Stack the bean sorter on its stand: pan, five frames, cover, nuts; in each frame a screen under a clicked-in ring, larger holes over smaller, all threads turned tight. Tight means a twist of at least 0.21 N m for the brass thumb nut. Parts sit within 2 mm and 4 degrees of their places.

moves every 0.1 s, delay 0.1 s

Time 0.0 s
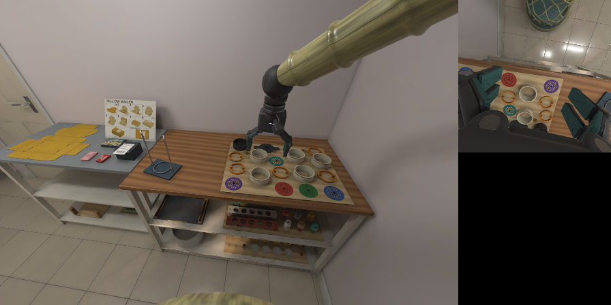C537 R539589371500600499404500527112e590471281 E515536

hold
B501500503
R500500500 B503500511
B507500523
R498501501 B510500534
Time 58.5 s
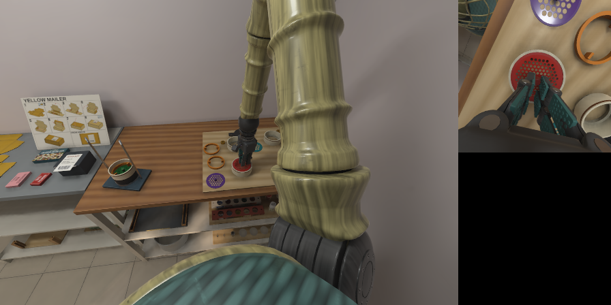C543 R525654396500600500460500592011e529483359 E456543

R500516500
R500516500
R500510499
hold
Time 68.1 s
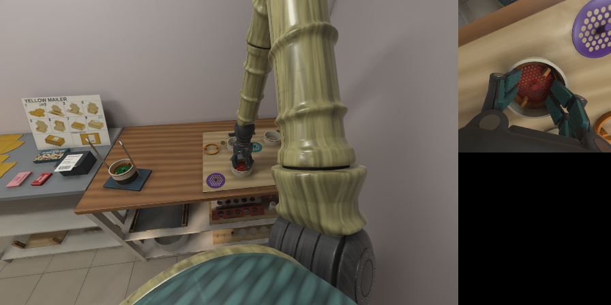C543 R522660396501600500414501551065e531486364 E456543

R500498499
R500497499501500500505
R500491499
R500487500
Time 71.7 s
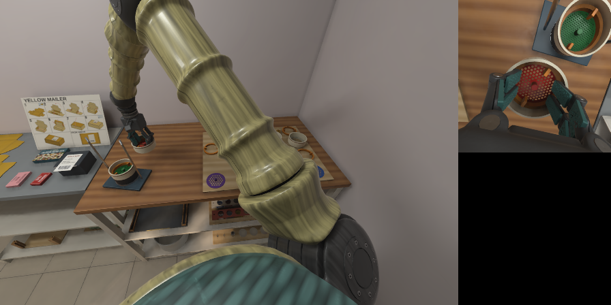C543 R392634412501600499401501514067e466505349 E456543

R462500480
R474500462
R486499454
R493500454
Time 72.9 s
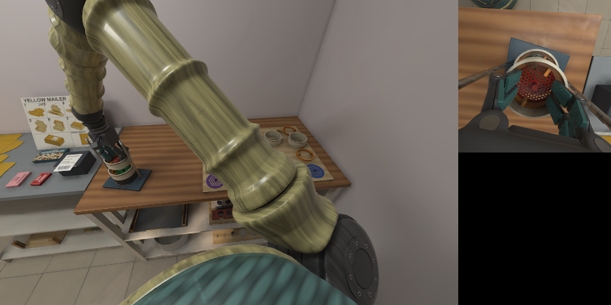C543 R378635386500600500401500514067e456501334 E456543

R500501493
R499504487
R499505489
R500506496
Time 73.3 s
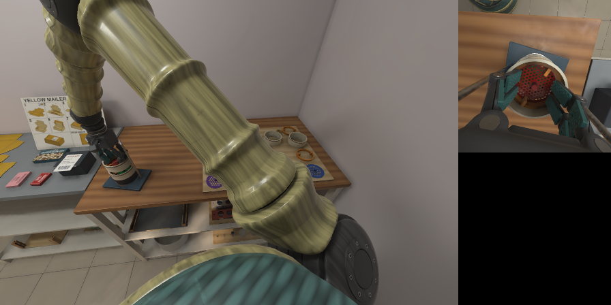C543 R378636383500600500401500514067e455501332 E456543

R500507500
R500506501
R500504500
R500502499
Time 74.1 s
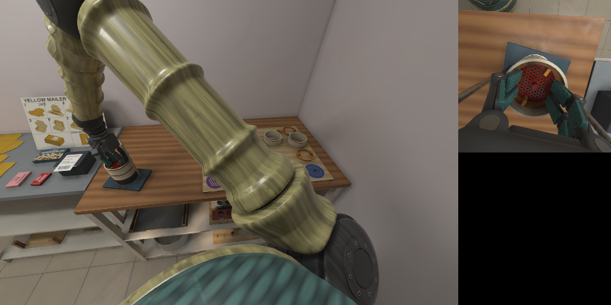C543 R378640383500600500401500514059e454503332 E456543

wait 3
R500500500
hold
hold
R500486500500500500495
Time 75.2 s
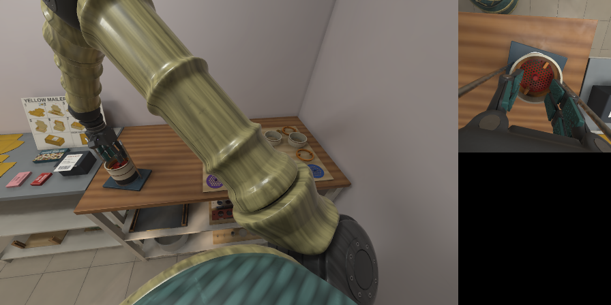C543 R378630389500600500401500514052e458501337 E456543

R510500554
R519499546
R531499535
R543500517
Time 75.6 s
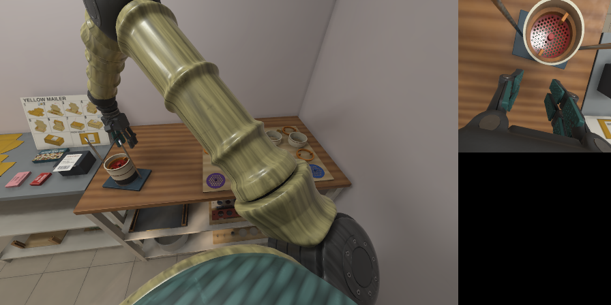C543 R386630410500600499401500513052e465505348 E456543

R551501501501501500500
R554500493501503500500
R554501492500504500497
R554503494500505499497e530479501
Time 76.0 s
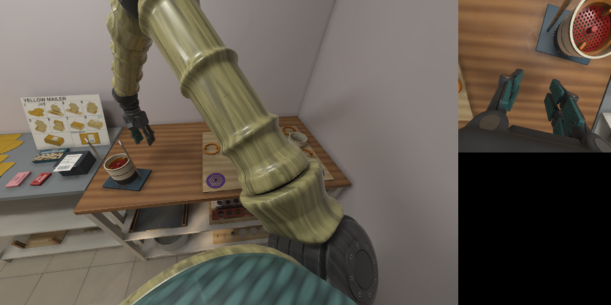C543 R408631411499600500401499516052e477494348 E456543

R554504496500506499500e529481501
R554504496499507499500e526483500
R554504495499507500500
R554505495500507500500
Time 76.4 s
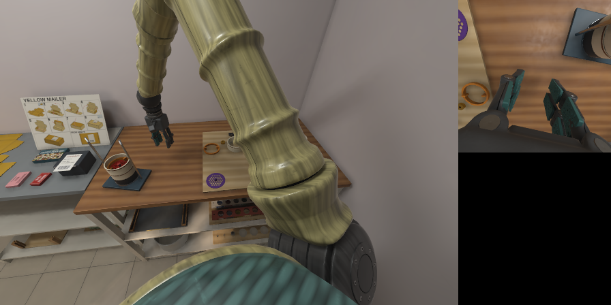C543 R432632409499600500403500526049e490486348 E456543

R553505496500508499500
R553505496500508499497
R554505496500507499500
R554505495500507499500
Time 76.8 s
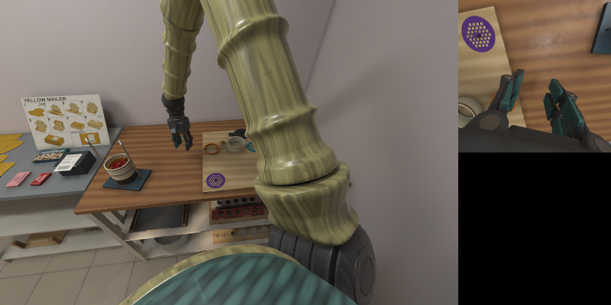C543 R456635407499600500407499537046e501480348 E456543

R554504496500508499500
R554505496499508499500
R554505496499507499497e530494504
R554505496500507499500
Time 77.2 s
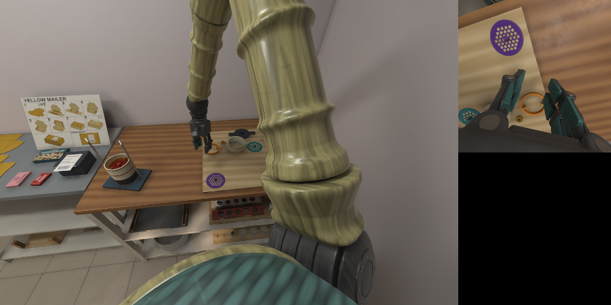C543 R480637405500600500412500547044e514477349 E456543

R554505496500508500500
R553504496500508500500
R554504496500507499500
R554505496500507499500
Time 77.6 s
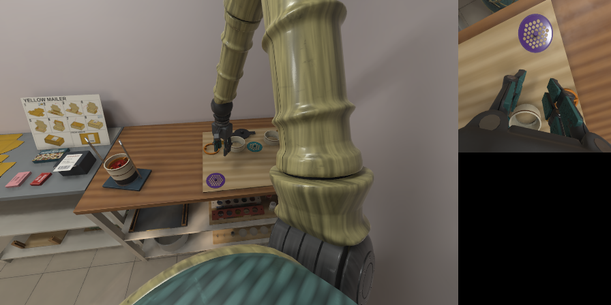C543 R504639403499600500418499557043e528475350 E456543

R553505496500508499497
R553505496500508499500
R554505496500507499496
R554504496500507499500e532501501
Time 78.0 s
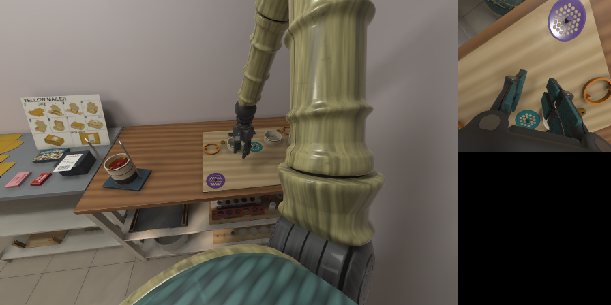C543 R527641401499600500425499566039e542475351 E456543

R554504496500508499500e532501501
R554505496500508499500e531502500
R554505496500507499500
R554505497500507499500
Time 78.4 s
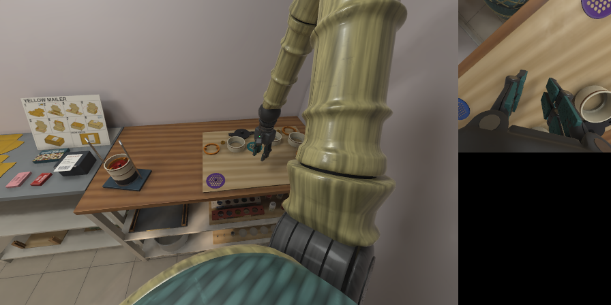C543 R551644399499600500433500574039e558476350 E456543

R554504497500508499497
R554504497500508499500
R554504496500507499500
R555504496500508499500
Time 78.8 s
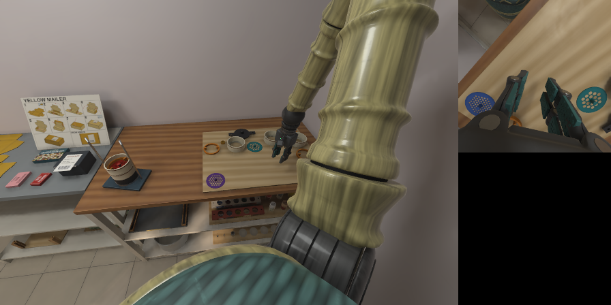C543 R575646397499600500442500581036e573478348 E456543

R555504497500508499497
R553505497500507499500e517507501
R553505497500507499500e507508506
R553506496500508499500e506509508
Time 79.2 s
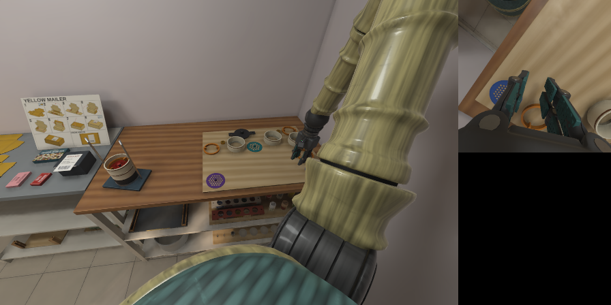C543 R599648396499600500452500588033e583482348 E456543

R551507497500507499500e507511510
R542511497500505499500e505514514
R529514498500503499500e503514515
R514509499e500509510
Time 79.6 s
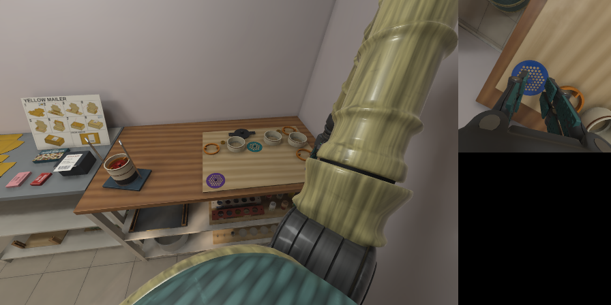C543 R619652394499600500460500592033e586488353 E456543

hold
hold
R498498498
hold
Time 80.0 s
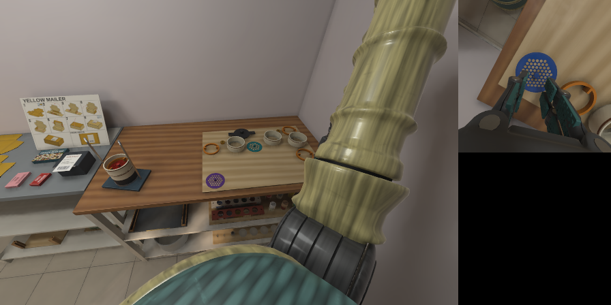C543 R621654393499600500460500592033e585488353 E456543

hold
hold
R499499499
hold
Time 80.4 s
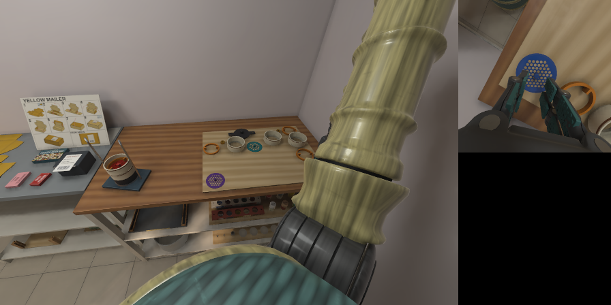C543 R621654393500600500460500592033e586488354 E456543

hold
hold
hold
R499509500e500507508
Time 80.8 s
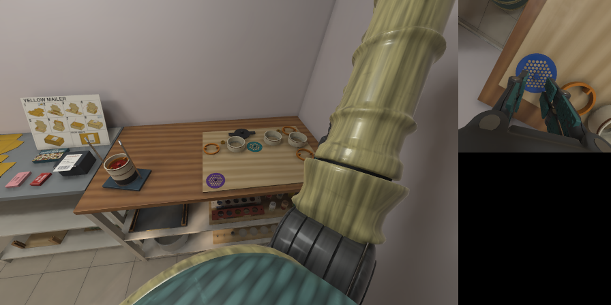C543 R621654394500600500460500592033e586488354 E456543

R500519500e502515516
R500523500e506518515
R500520500e508514510
R500511499
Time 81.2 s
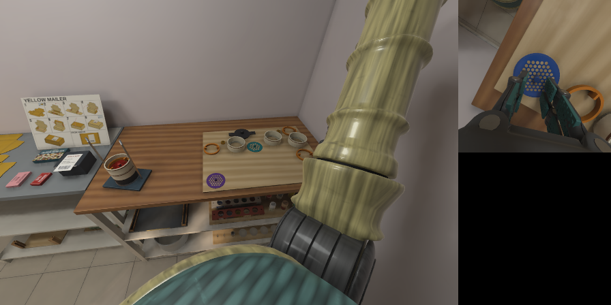C543 R622662394500600499460500592033e588495360 E456543

hold
R499499498501500500490
R498499498500500500490
R498499498500500500490
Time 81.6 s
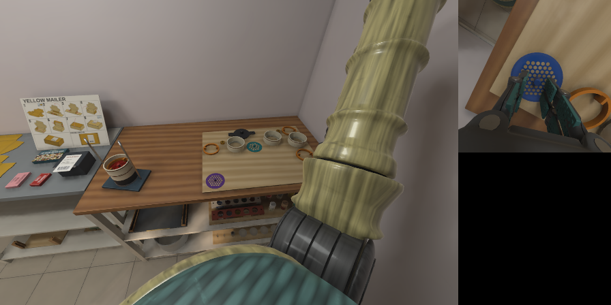C543 R621664393500600500460500592027e587495359 E456543

R499500500500500500477
hold
hold
hold
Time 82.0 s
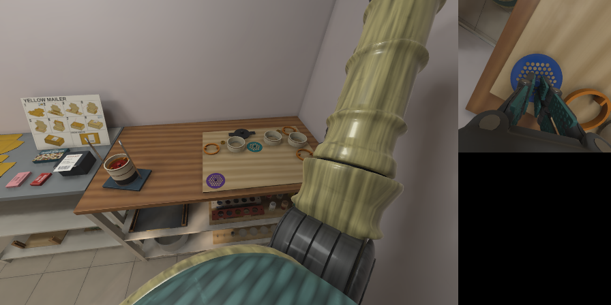C543 R622664394500600500460500592011e589496360 E456543

hold
hold
R499485499
R499470501
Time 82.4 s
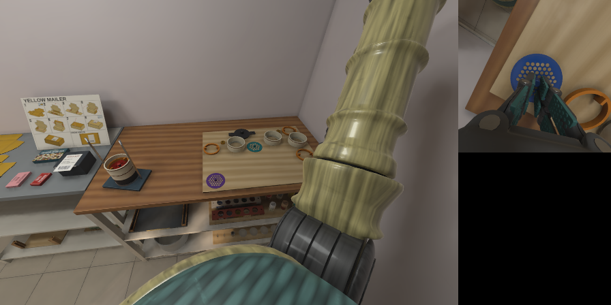C543 R622663394500600499460500592011e587494359 E456543

R499462510
R497464521e468487501
R495476537e468502515
R494492549
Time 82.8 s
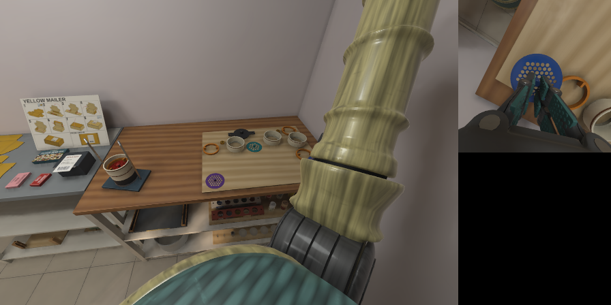C543 R620648401500600500460500592011e574488358 E456543

R496500555
R499503557
R498503556
R495499555
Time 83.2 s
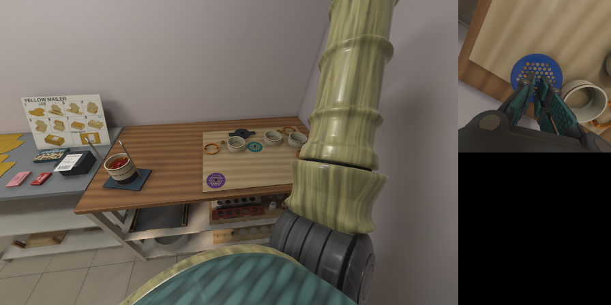C543 R619648425500600499460501592011e569498370 E456543

R494497554
R494497550
R494500540
R495502529
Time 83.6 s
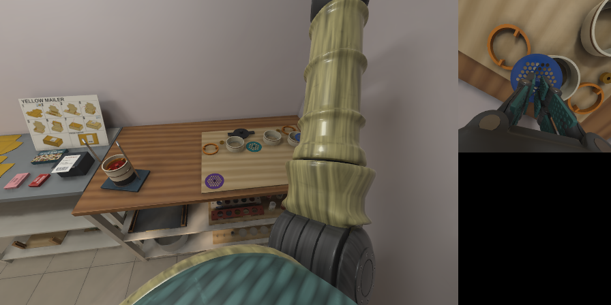C544 R616649446500600499460501592011e562507375 E456543

R495501514
hold
hold
hold
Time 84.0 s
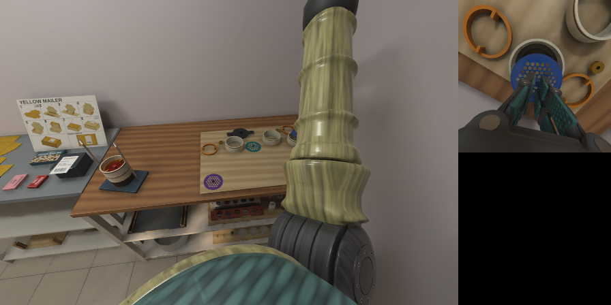C544 R613651450500600500460500592011e558507373 E456543

hold
hold
R497499498
R497499498
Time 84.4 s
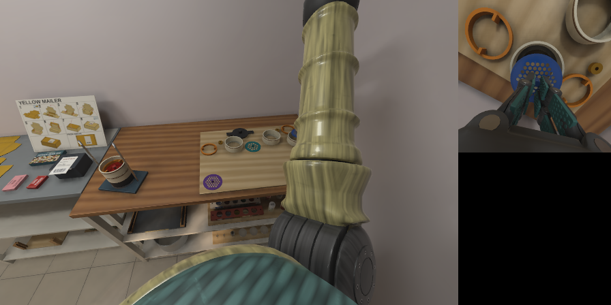C544 R612650449500600500460500592011e557506372 E456543

hold
hold
hold
hold
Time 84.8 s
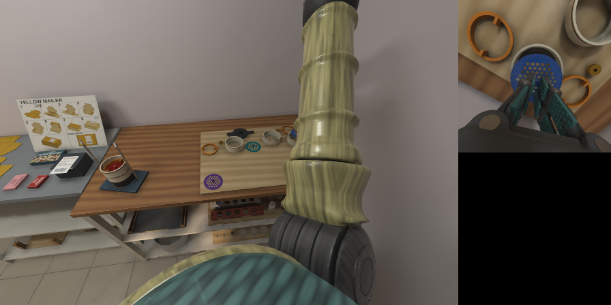C544 R612649450500600500460500592011e559507374 E456543

hold
hold
hold
hold
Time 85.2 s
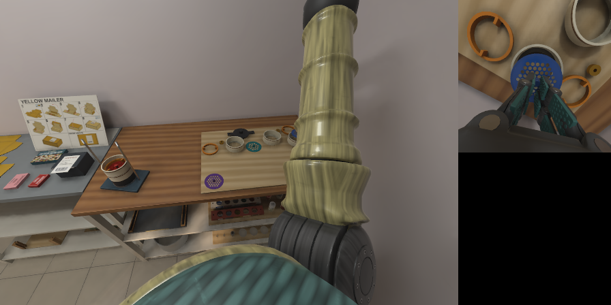C544 R614649452500600500460500592011e561508376 E456543

hold
hold
hold
hold
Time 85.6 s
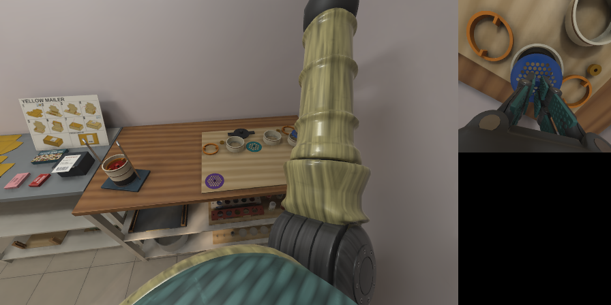C544 R615649453500600500460500592011e563510377 E456543

R500501500
R501502500
R502502500
R501501500
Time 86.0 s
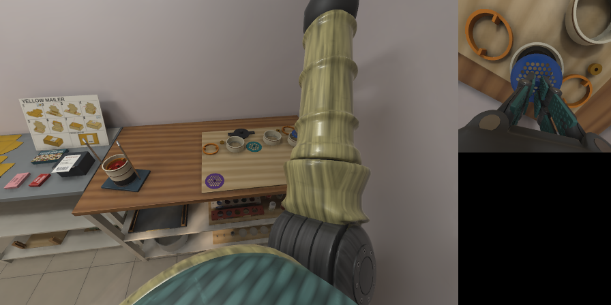C544 R616650453500600500460500592011e563510378 E456543

hold
hold
hold
hold
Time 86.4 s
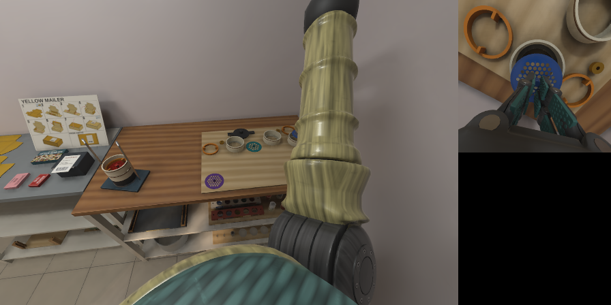C544 R615651453500600500460500592011e562510377 E456543

hold
hold
hold
hold
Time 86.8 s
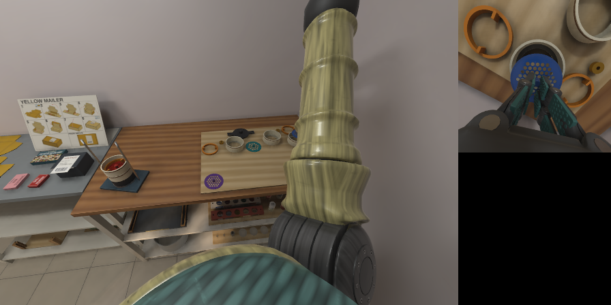C544 R614651452500600500460500592011e561509375 E456543

hold
hold
R498498498
R497498498
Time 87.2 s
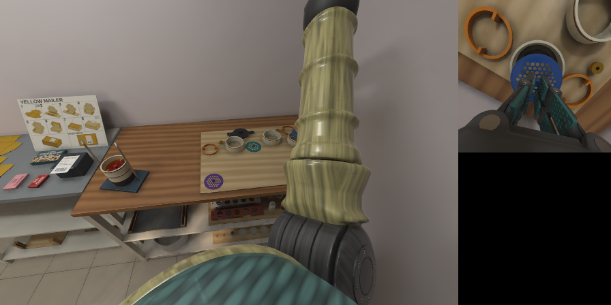C544 R614650451500600500460500592011e560508375 E456543

hold
hold
hold
hold
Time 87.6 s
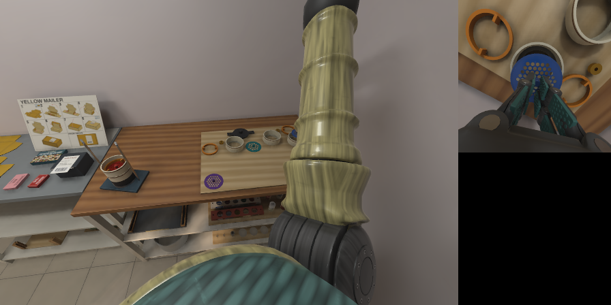C544 R614650451500600500460500592011e560508375 E456543

hold
hold
R500501500
hold
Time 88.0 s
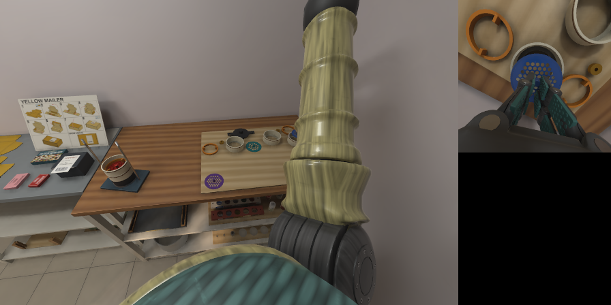C544 R614650452500600500460500592011e561509376 E456543

hold
hold
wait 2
R500501499
hold
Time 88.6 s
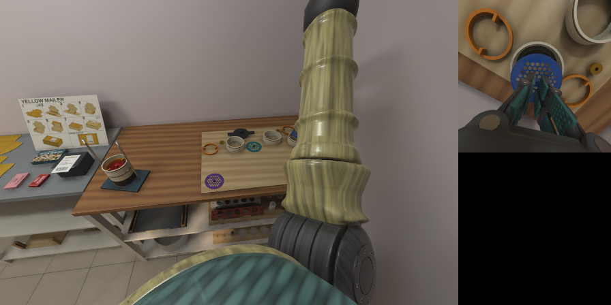C544 R615650452500600500460500592011e562510377 E456543

hold
R499500499
hold
R498500498
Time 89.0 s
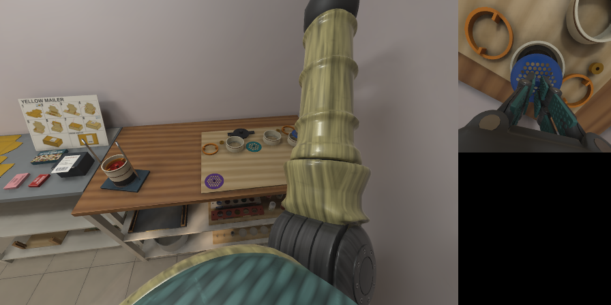C544 R615650452500600500460500592011e562510376 E456543

R492500495
R487501492
R490503493
R495506495
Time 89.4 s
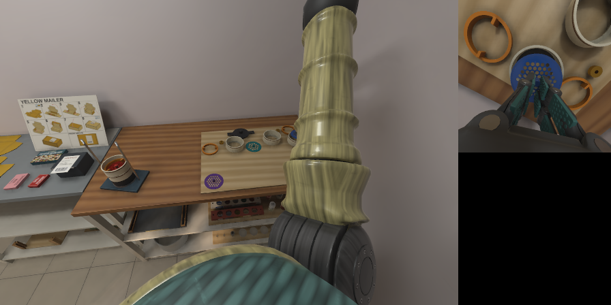C544 R611651450500600500460500592011e559508375 E456543

R498507498
R499507499
R500511500
R500516500
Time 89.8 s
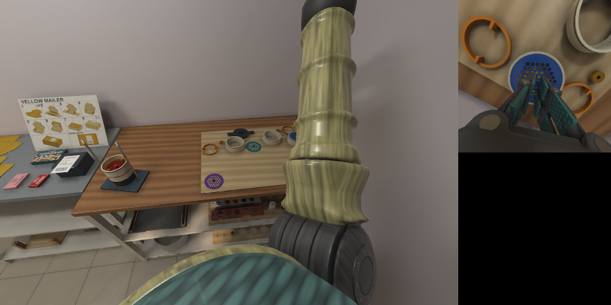C544 R611654450500600500460500592011e561510377 E456543

R500518500
R500517500
R501512500
hold
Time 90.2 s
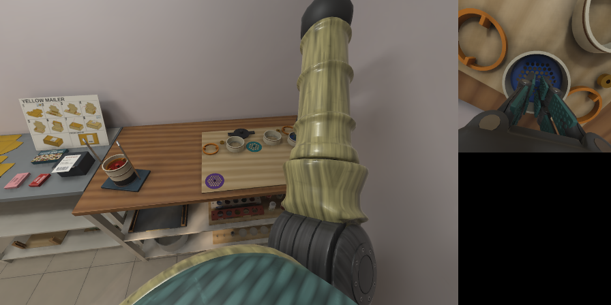C544 R612661451500600499460500592011e564515381 E456543

hold
hold
R499500499501500500512
hold
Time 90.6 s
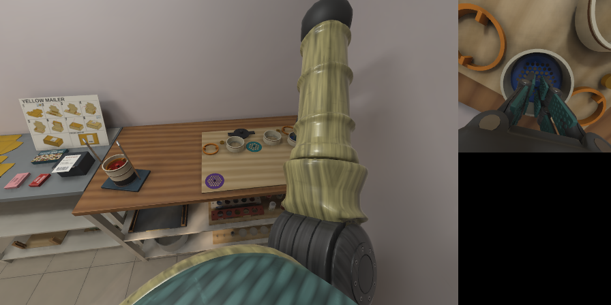C544 R613661451500600500460500592011e564515380 E456543

hold
hold
R499499499
R499493499
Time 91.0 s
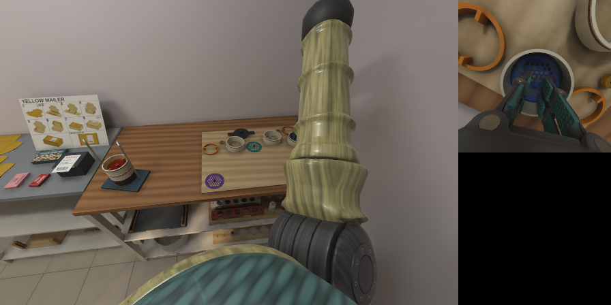C544 R612661451500600500460500592023e564515380 E456543

R499486499
R499480498
R498478496500500500503
R498480485
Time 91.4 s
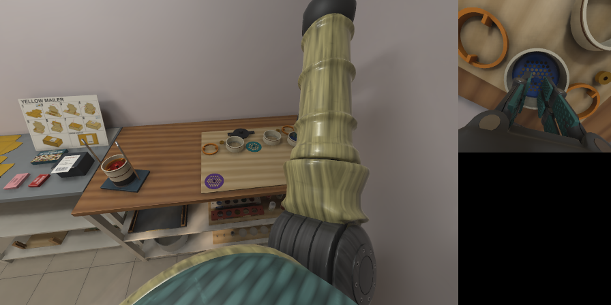C544 R612655450500600500460499592023e561509376 E456543

R499483473500500499505
R499491461
R499496454499501500503
R499501451
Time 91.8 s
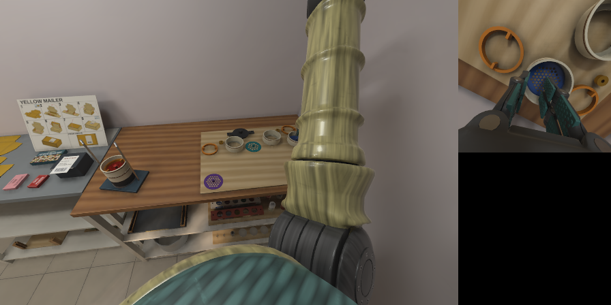C544 R611650436500600501461500592032e559498367 E456543

R500504456500500500500
R501511467
R501515479
R502513491
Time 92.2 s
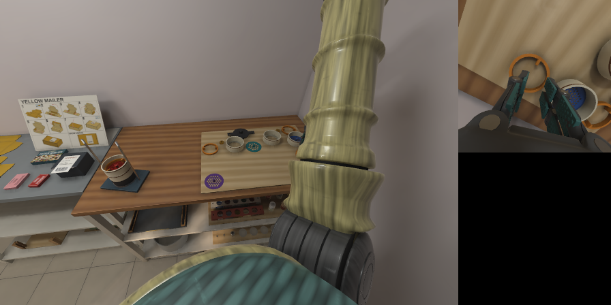C544 R612652421500600501461499592033e566495366 E456543

hold
hold
hold
hold
